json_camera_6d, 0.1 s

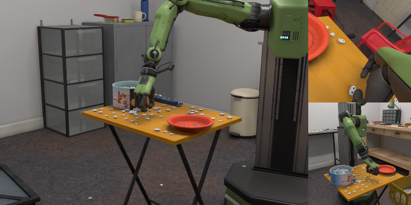R -26 35 1562, 5 96 29, -41 28 -87, 15, tips 17 26 106, 17 68 108, 6 43 74, -10 41 66. Base. Camera 444, 1 -97 -24
{"arm": {"position": [-0.026, 0.035, 1.562], "rotation": [0.909, 0.076, -0.409, -0.413, 0.285, -0.865], "gripper": 0.015, "thumb": [0.017, 0.026, 0.106], "index": [0.017, 0.068, 0.108], "middle": [0.006, 0.043, 0.074], "ring": [-0.010, 0.041, 0.066]}, "base": [0.000, 0.000, 0.000]}

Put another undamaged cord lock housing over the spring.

{"arm": {"position": [-0.027, 0.050, 1.564], "rotation": [0.912, 0.065, -0.406, -0.407, 0.278, -0.870], "gripper": 0.015, "thumb": [0.017, 0.026, 0.106], "index": [0.017, 0.068, 0.108], "middle": [0.006, 0.043, 0.074], "ring": [-0.010, 0.041, 0.066]}, "base": [0.000, 0.000, 0.000]}
